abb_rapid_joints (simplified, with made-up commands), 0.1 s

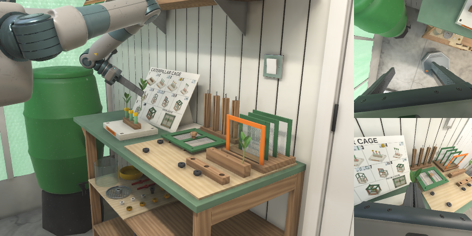R joints 106 10 -125 115 -110 105 -20, 599 -174 197, 48 -65 -59, -82 -58 -2, 2. L joints 109 79 -82 128 -70 108 -127, 397 420 338, 0 0 -100, 0 -100 0, 128. Torso joints 788. Base. Camera -484 -1012 456, 83 50 -26, 52 -86 0
T_ROB_R: MoveAbsJ [106.1,9.6,-124.5,115.1,-109.8,104.8,-20.5], v10, fine, tool0;
T_ROB_R: g_MoveTo 2.1;
T_ROB_L: MoveAbsJ [108.9,78.7,-82.2,128.5,-70.1,108.0,-126.8], v10, fine, tool0;
T_ROB_L: g_MoveTo 128.0;
Set_torso [787.7];
Set_base [0.0,0.0,0.0];

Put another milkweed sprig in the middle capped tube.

T_ROB_R: MoveAbsJ [107.2,1.0,-126.2,110.9,-111.4,103.1,-23.6], v400, fine, tool0;
T_ROB_R: g_MoveTo 0.0;
T_ROB_L: MoveAbsJ [108.9,78.7,-82.2,128.5,-70.1,107.9,-126.7], v10, fine, tool0;
